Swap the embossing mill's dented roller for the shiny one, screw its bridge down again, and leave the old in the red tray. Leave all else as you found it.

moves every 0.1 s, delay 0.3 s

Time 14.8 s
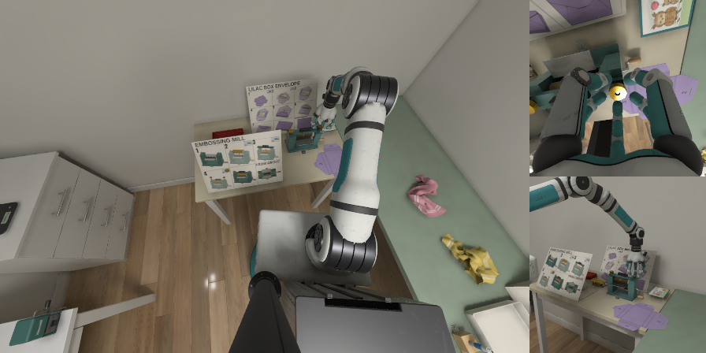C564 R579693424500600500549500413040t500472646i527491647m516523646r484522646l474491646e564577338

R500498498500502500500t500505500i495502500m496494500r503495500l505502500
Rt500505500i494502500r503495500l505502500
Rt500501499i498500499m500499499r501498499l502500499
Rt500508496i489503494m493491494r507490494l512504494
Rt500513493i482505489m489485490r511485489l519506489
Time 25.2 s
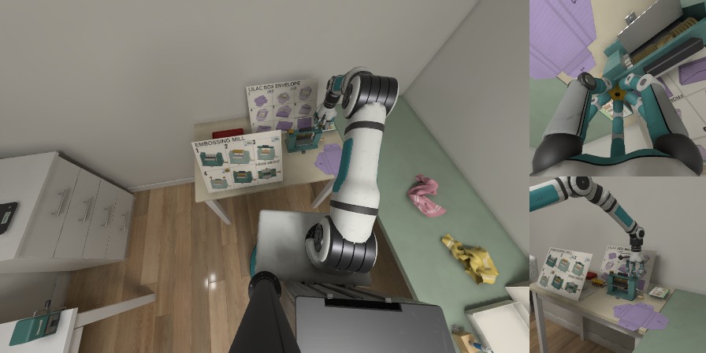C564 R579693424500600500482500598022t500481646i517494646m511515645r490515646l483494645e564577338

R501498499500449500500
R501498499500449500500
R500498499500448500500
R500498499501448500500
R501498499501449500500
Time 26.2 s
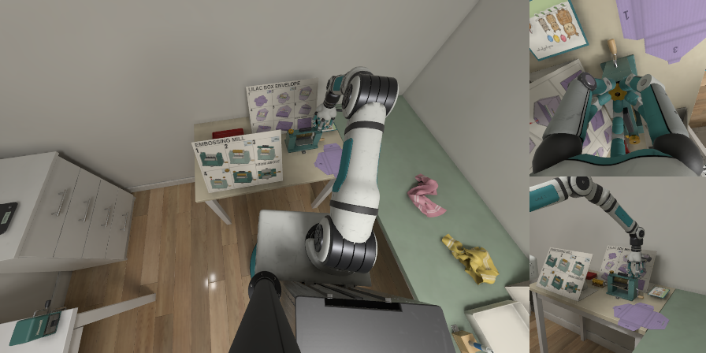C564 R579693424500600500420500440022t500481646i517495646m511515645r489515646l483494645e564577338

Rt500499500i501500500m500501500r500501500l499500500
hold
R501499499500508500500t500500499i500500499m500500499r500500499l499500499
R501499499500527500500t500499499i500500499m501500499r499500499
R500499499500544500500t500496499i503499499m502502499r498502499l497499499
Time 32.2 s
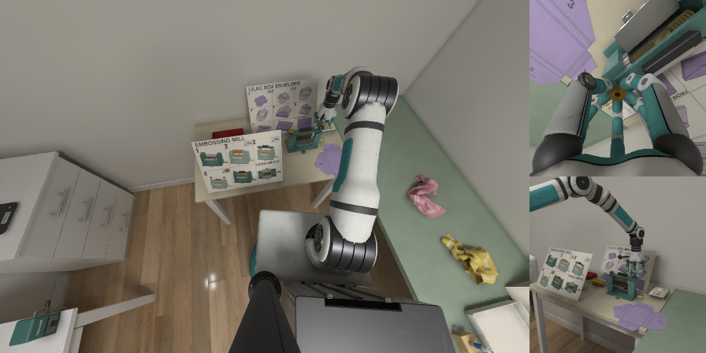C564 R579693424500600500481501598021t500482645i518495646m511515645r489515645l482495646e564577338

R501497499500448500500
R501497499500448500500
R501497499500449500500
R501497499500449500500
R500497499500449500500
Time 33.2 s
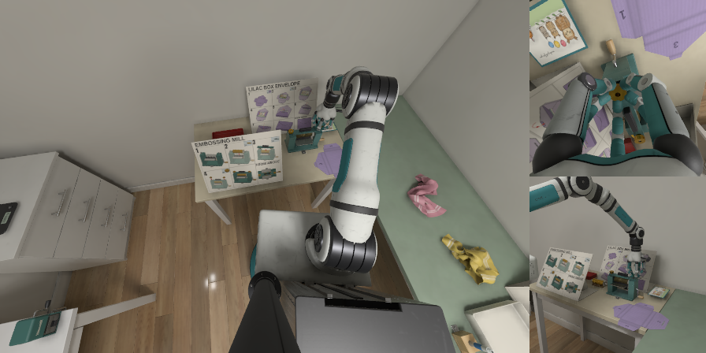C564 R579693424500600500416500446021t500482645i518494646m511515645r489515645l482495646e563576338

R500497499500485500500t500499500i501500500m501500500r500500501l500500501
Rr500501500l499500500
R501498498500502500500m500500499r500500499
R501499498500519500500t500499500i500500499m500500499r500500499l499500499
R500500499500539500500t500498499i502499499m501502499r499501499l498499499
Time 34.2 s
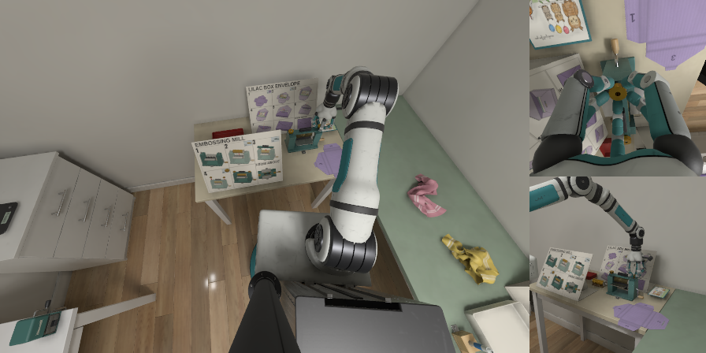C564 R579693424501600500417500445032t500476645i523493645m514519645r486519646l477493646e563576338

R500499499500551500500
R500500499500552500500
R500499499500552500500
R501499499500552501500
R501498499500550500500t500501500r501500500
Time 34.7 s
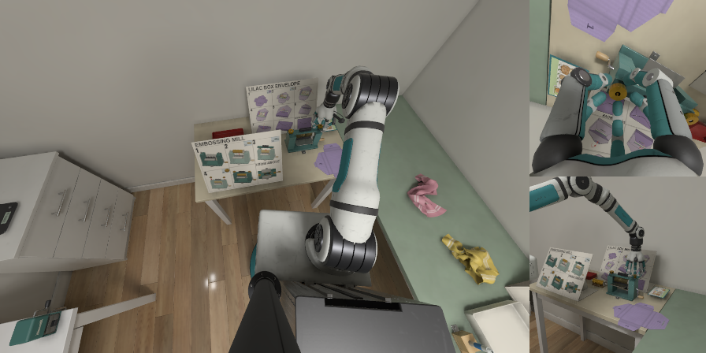C564 R579693424501600500408501538040t500472647i526491646m517523646r484522646l473491646e563576338

R501499499500535500500t500505500i497501500m498497500r503497500l503501500
R500499499500515500500t500505500i493502500m496494500r505494500l507502500
Rt500505500i491503500m494492500r503496500l510503500
R500499499500501500500t500505500i496502500m497496500r503496500l504501500
Rt500505500i496502500m497496500r503496500l505501500
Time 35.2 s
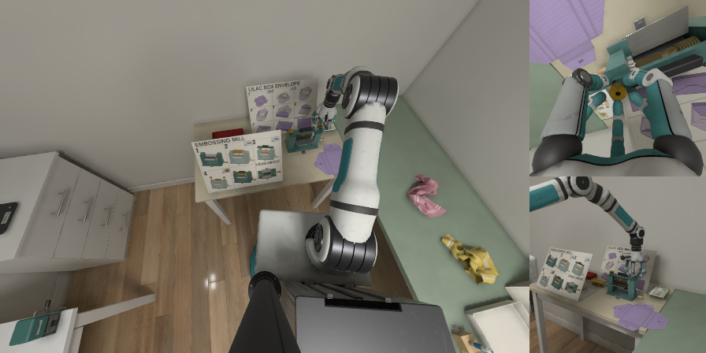C564 R579693424500600499464501593036t500475647i525492646m516522646r485521647l474492646e563577338

R500499499501498500500t500502498i496501498m498498498r502497498l503501498
R501499499500481500500t500506496i489504495m494492495r506492495l510503495
R501499499500461500500t500510494i484505491m491488491r509488491l515505491
R500498499500450500500i484505490m492487491r510488491l515505491
R500497499500448500500t500511494i482505489m491486491r511487490l516506490
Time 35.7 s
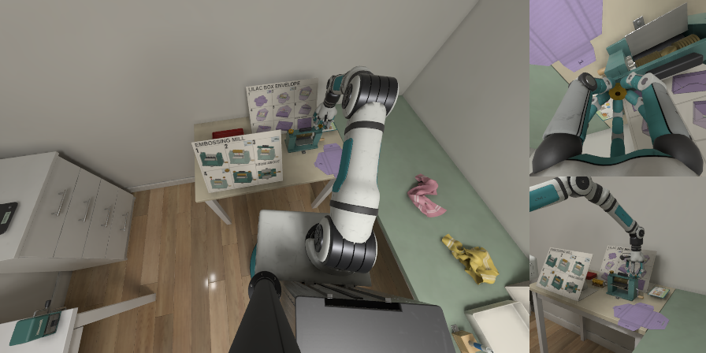C564 R579693424500600500461500592024t500480646i520494647m511516646r488516647l481494646e563576338

R501497499500448500500t500512493i481506488m490485490r512485489l518506489
R501497499500448500500i480506487m490484489r513485488l519506488
R501497499500448500500
R500496499500448501500
R500496499500448501500
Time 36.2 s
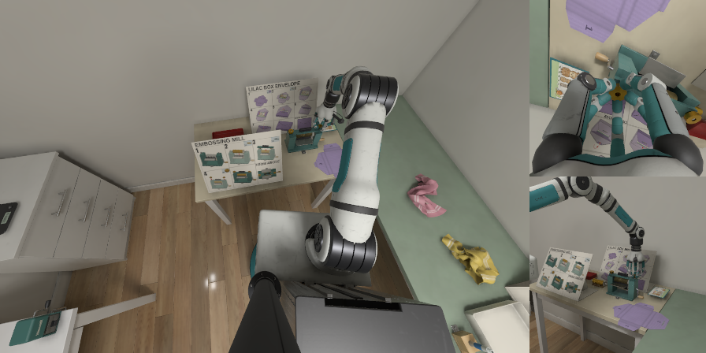C564 R579693424501600499403501523021t500482645i518494646m510515645r488515645l482494645e563577338

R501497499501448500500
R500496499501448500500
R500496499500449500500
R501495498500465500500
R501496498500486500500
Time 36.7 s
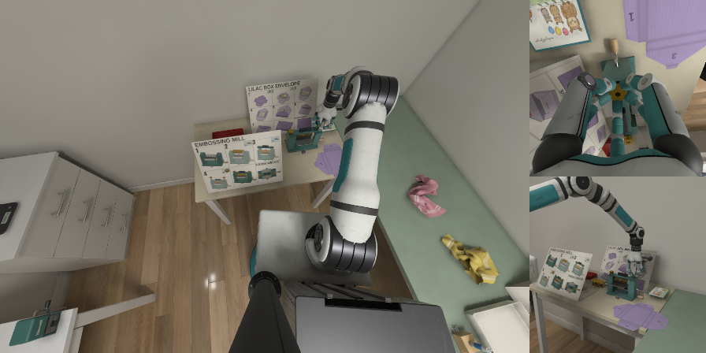C564 R579693424500600500427500432021t500482645i518494646m511515645r488515645l482494645e563576338

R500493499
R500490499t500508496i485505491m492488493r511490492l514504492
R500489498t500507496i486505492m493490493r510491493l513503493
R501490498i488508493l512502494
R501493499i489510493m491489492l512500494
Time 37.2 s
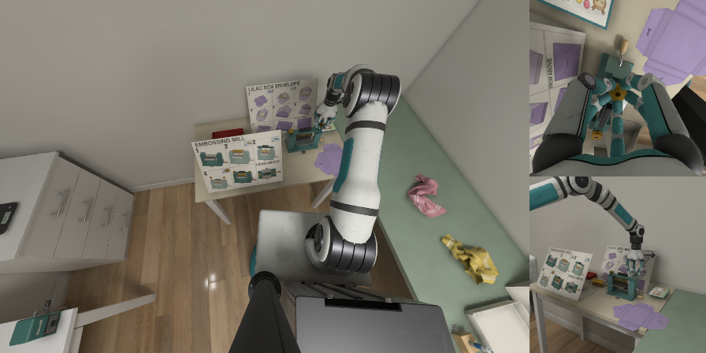C564 R579690424500600500461500408021t500482645i518493645m511515645r489515645l483495645e563575337

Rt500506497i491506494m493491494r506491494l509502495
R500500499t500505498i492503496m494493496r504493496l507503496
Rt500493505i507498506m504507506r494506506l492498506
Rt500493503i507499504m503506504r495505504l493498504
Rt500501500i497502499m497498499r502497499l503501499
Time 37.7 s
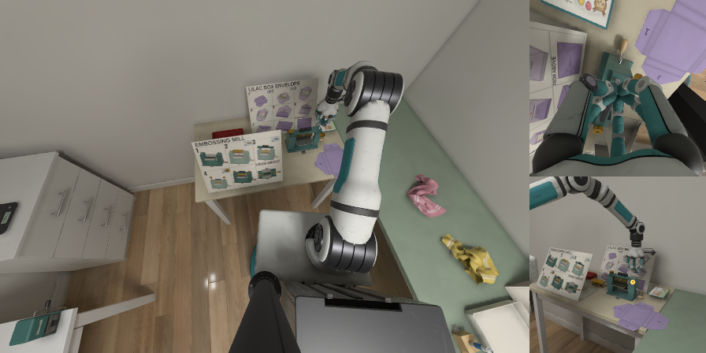C564 R579687424500600500461500408006t500488642i509496641m507508641r495508641l491496641e563573336

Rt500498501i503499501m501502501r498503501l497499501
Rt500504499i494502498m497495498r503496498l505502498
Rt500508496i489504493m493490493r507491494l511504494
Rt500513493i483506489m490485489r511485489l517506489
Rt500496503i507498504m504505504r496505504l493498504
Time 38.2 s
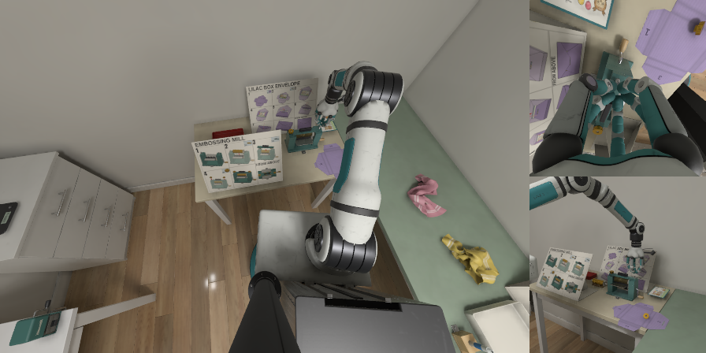C564 R579687424500600500461500408013t500484645i512496644m508511644r492511644l488496644e563573336

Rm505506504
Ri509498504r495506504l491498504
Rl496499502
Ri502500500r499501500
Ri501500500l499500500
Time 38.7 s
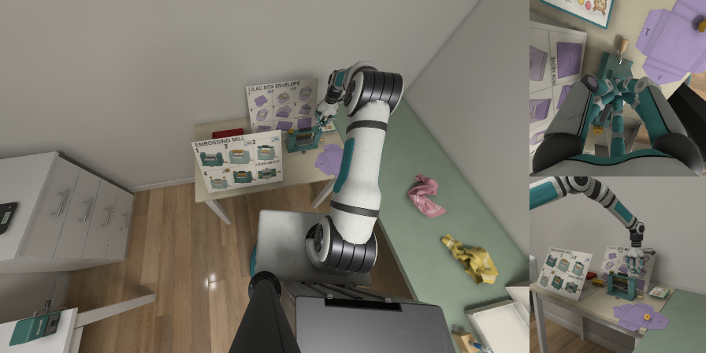C564 R579687424500600500461500408016t500483646i514495646m509512646r491512646l486495646e563573336

R505498495499501500500t500496500i504499500m502503500r498503500l496499500
R512496489498502499500t500493500i507498500m504506500r496506500l493498500
R521499482495504497500t500490500i509497500m506508500r494508500l491497500
R529504475492507495500t500493500
R534509470489509494500
R535511468487511492500
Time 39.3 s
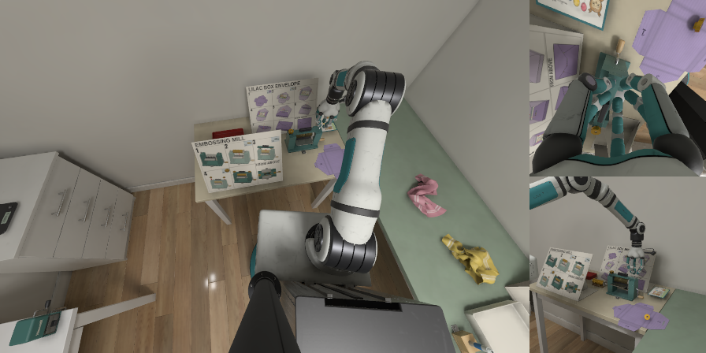C564 R582686422501600499459499409025t500479647i519494646m512516646r488516646l481494646e564572336

R536513468487511491500
R535513468487511490500l499500500
R535513467487511489500
R535512468488510489500
R531511473489508490500
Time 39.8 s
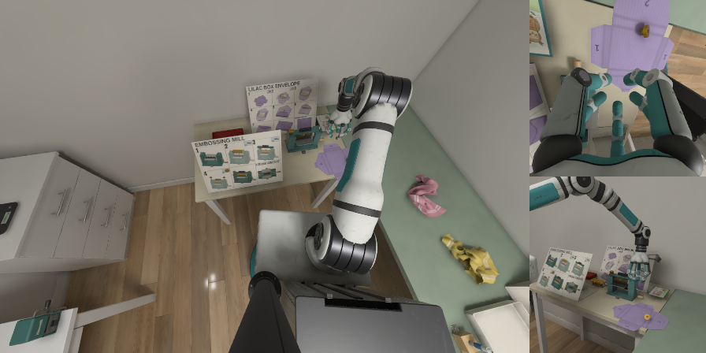C564 R599691406511597478443488418040t500472647i526492646m517522646r483522647l474492646e570576337

R525509477491507491500
R517506484494505493500
R511503490496503496500
R505501494498501498500
hold
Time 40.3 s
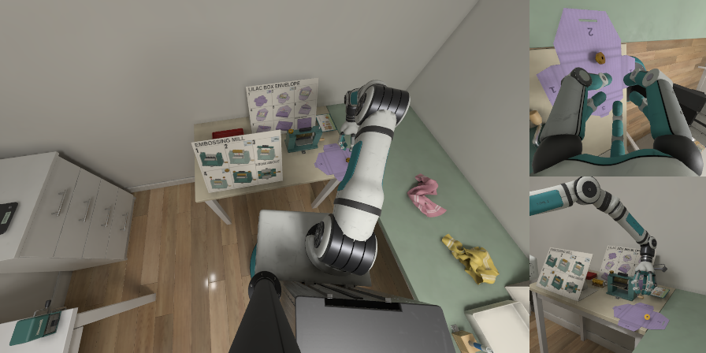C564 R617698390522587455427484433040t500472647i526492646m517522646r483522647l473492646e576585339

hold
hold
hold
hold
R499500500
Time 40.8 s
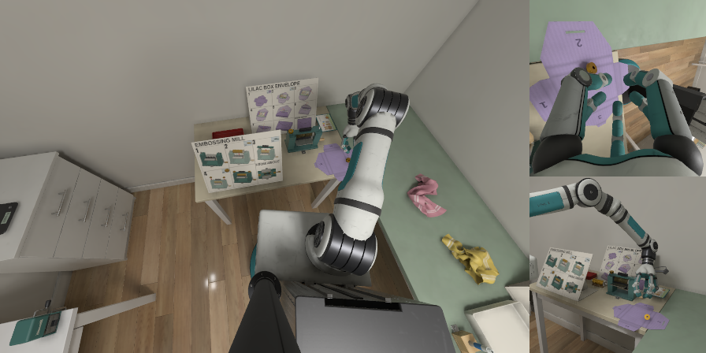C564 R620699387524584451425484436040t500472647i526492646m517522646r483522647l473492646e577587339

hold
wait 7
R505506499499497500500
R511514499498495501500
R515522498497493502500
R517526497497492502500
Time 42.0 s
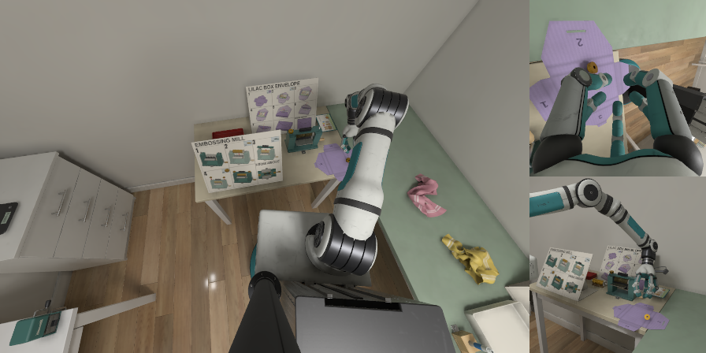C564 R620699388525584452425485435040t500472647i526492646m517522646r483522647l473492646e577587339

R513523496498494501500
R508516495
R503511494
R502510494
R501509496
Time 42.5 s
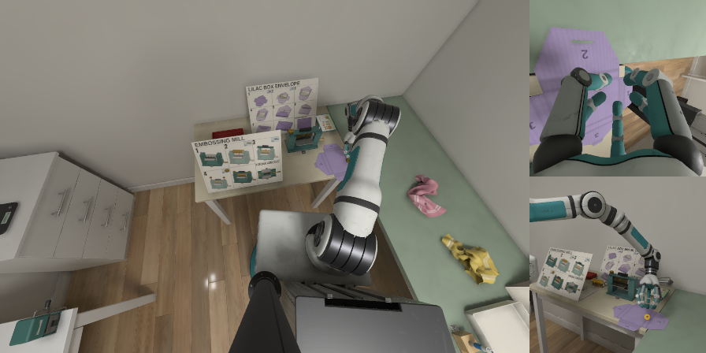C564 R627711387528582450434479428040t500472647i526492646m517522646r483522647l473492646e580598341

R501508498
R500506500
R498505501
R497503503
R496502505
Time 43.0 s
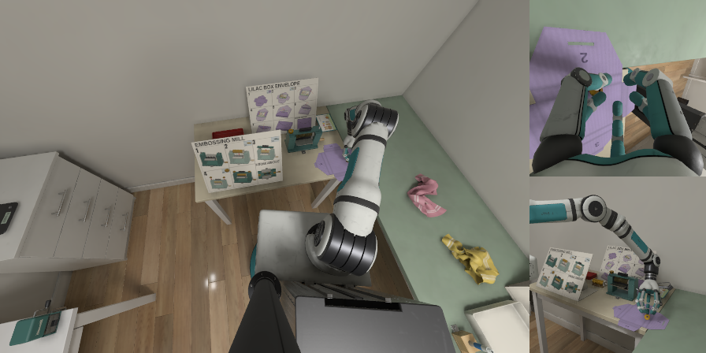C564 R629717385528582451434479428040t500472647i526492646m517522646r483522647l473492646e581602341

R497503504
R498504502
R499499500
R499491500
R495485498
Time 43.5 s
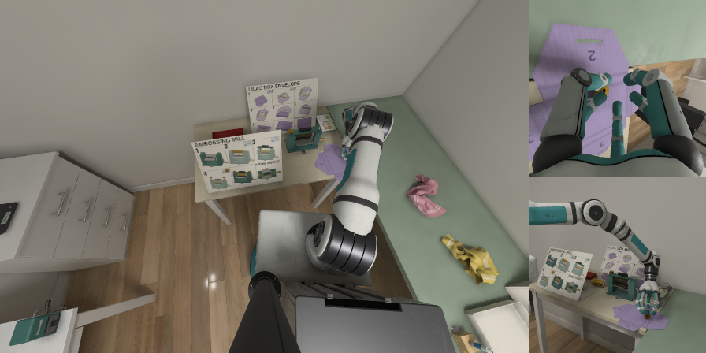C564 R627719388528582451434480428040t500472647i526492646m517522646r483522647l474492646e581605342

R490483497
R486483497
R485484496
R489488497
R493492498
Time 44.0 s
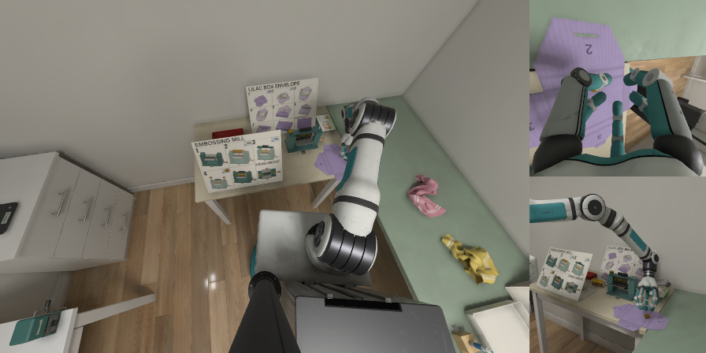C564 R625714387528582451434480428040t500472647i526492646m517522646r483522647l474492646e579600342

R497496498
hold
hold
hold
hold
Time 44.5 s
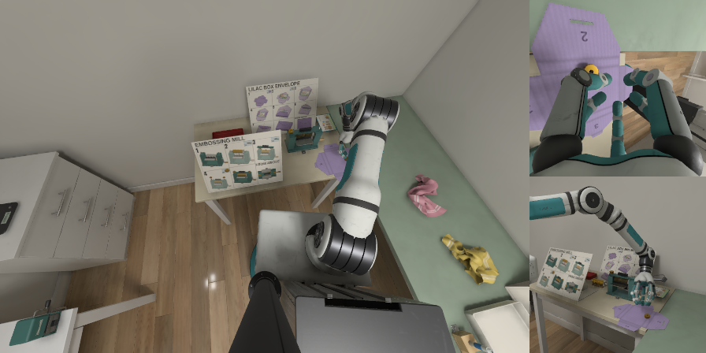C564 R620709386528582451434480428040t500472647i526492646m517522646r483522647l474492646e576594341

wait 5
R500489499
R498479500500501499500
R490473503504506497500
R480472506508513495500
R469475510512522492500
R460481514515529490500
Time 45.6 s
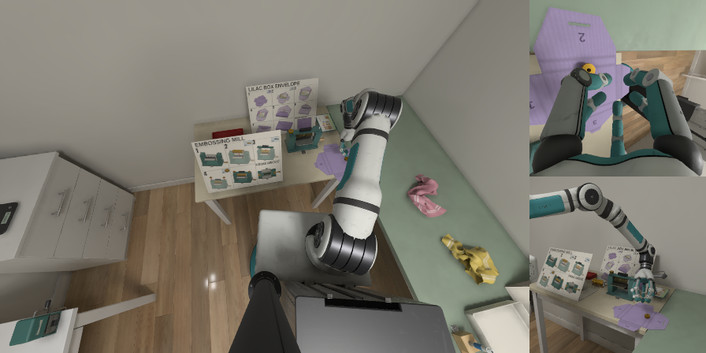C564 R619704387528582451432481429040t500472647i526492646m517522646r483522647l474492646e576591341

R457484515516532489500
R456485515516532490500
R456486515516533492500
R457487515516534493500
R457488515515535494500
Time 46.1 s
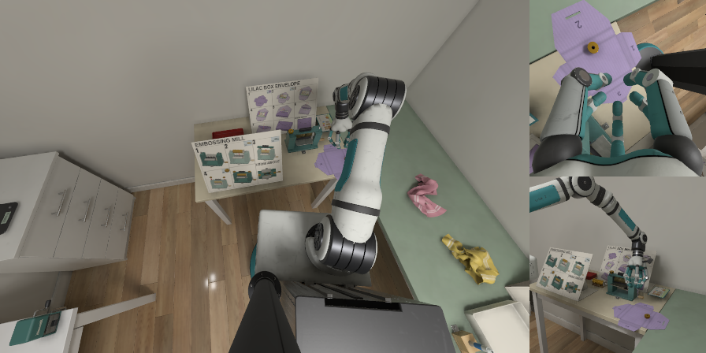C564 R600693394522589461406509468040t500472647i526492646m517522646r483522647l474492646e568578338

R456490514514535495500
R456492514513535496500
R456494514513535497500
R456496514512536499500
R456497514511536500500
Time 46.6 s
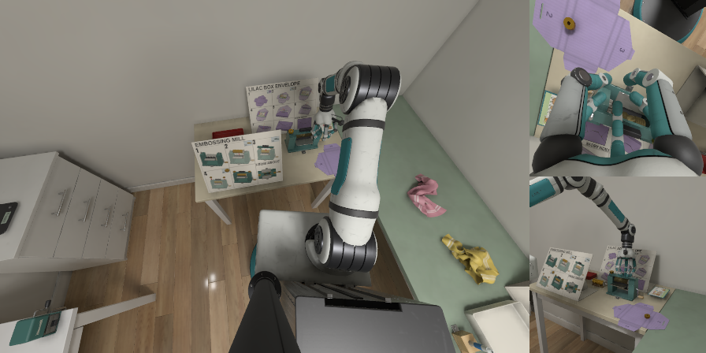C564 R575687403514596476409522535040t500472647i526492646m517522646r483522647l474492646e558569335

R456498514511536501500
R457499513511536502500
R461499511509533502500
R468502509507527503500
R480511506505517503500
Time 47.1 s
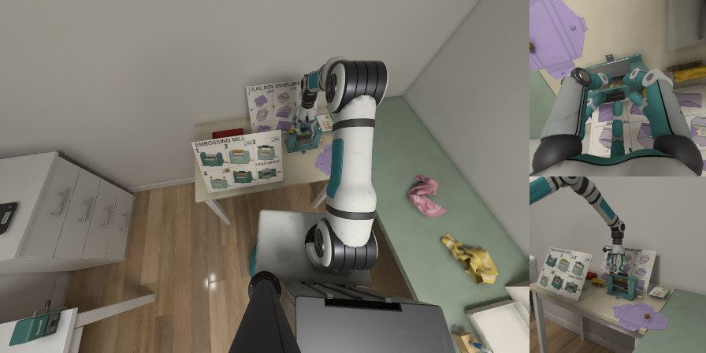C564 R550686412505600492453510588040t500472647i526492646m517522646r483522647l474492646e549565333

R492519502502508502500
R498518500
R501512499t500502500i499500500m499499500r501499500l501500500
R501505498t500506500i495501500m497496500r503496500l504501500
Ri492502500m495494500r505493500l508502500
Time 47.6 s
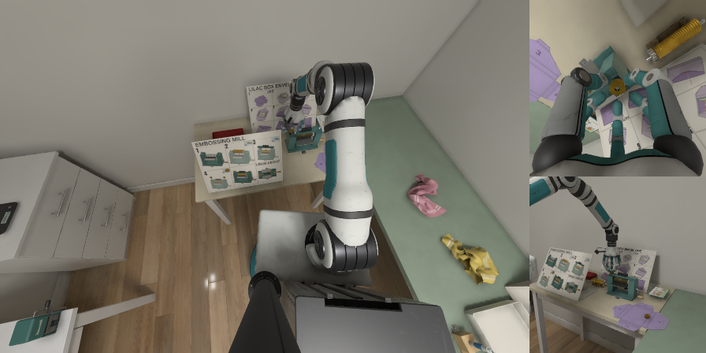C564 R537692416500600499487501599040t500472647i526492646m517522646r483522647l474492646e544567334

Rt500506500i495501500m497496500r503496500l507502500
Rt500506500i495502500m497496500r503496500
Rt500501500i499501500m499499500r501499500l501500500
Rt500507496i490504495m493491495r507491495l510504495
Rt500512492i483505490m490486490r511485489l518506489
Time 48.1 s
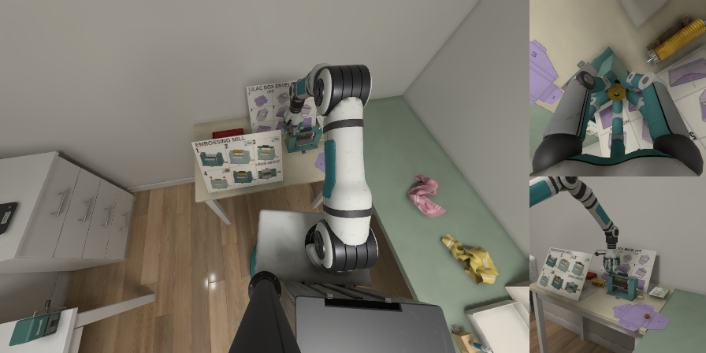C564 R537694416500600499486501599027t500479647i520493647m513518647r487517647l479493647e544569335

Rt500517490i479507486m487482486r514480485l523508485
hold
R501498499l522507486
Rr512481486
hold
hold
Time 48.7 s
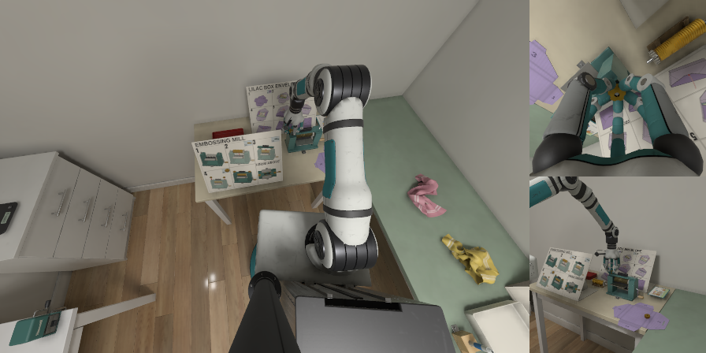C564 R537694416500600499486501599021t500481646i516494645m510514645r489516645l482494645e544569335

hold
R502497499
hold
Rt500517490i480508487m488482487r512479485l523507485
R502497499t500519488i477509484m486480484r514476482l526508482
Rt500521486i474509481m484477481r515474479l529509479
Rt500522485i473510479m484476479r516473477l530509477
R502497499500489500500t500522486
R502497499500468500500m484476480r516473478
R502497499501453500500
R502496499501449500500
R502496500500448500500
R502497500500448500500
R502497500500448500500i473510480r515472478l530509478
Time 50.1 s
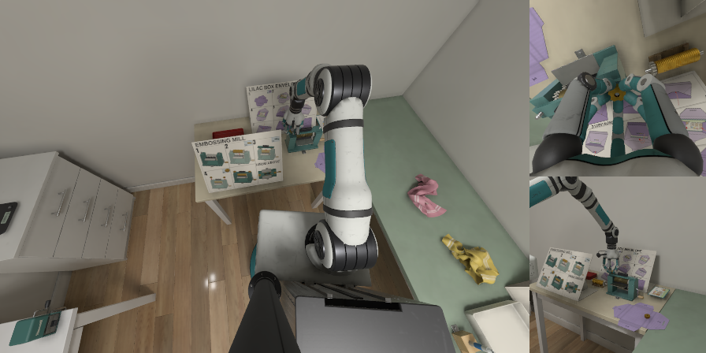C564 R538694415500600500448500586020t500482645i516495644m510514645r490515645l482494645e544569335

R502496500501448500500
R502496500501448500500
R501497500500448500500
R501496500500448500500
R501496500501448500500
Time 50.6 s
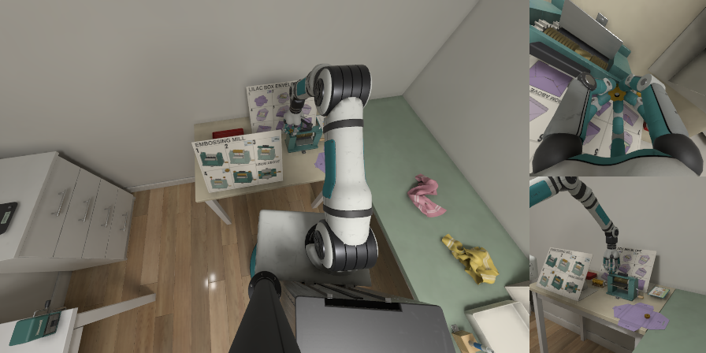C564 R538694415500600500400500505020t500482645i516495645m510514645r490515645l482494645e544569335

R501497500501449500500
R501497500500449500500r514471477
R501497500500450500500t500519489i477509484m487479484r514476482l526508482
R500497500500465500500t500508496i490504494m494490494r506489494l512504494
R500497500500485500500t500499500i500499500m500499500r501500500l501500500
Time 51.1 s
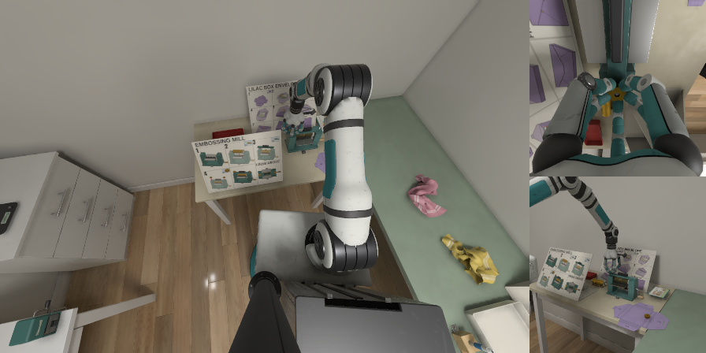C564 R538694415500600500439500421020t500482645i516495644m510514645r490515645l482494645e544569335

Rm500501500r499500500l499500500
R500497499500503500500i500500499m500500499r500500499
R501498499500519500500t500500499i500500499m500500499r500500499l500500499
R501499499501538500500t500498499i501500499m500501499r499501499l498499499
R501499499501549500500t500494500i506499500m503504500r496503500l494498500
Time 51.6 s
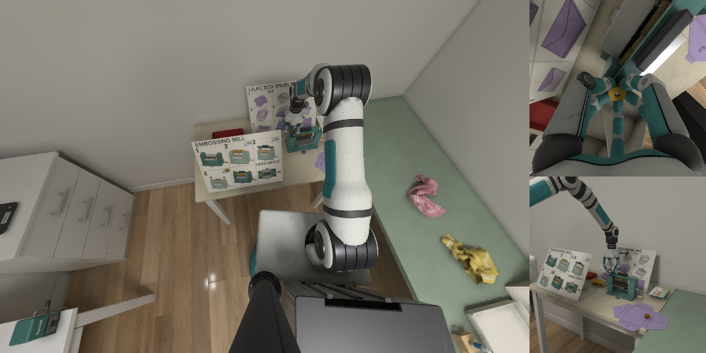C564 R538694416501600500487500401024t500480646i518494645m511516646r489517646l481494646e544569335

R500499498500551501500t500494501i508498501m504506500r495504500l493497501
R500500498500551501500t500495501i508498501m504506500l495498501
R501500498500551500500t500497501i504499501m503503501r498502501
R501499499500551500500m501501501
R501499499500551500500i500500501
